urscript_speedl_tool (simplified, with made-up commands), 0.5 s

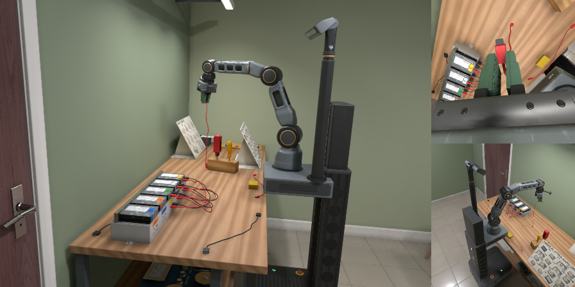R -55 134 1848, -13 97 20, 85 1 52, 11. Base. Camera 598, 1 20 98, 100 -3 0

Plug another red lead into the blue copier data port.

speedl(in_tool([0.000, 0.000, 0.000, 0.00, 0.00, 0.00]), a=5)
rq_move(254)
set_base([0.000, 0.000, 0.000])
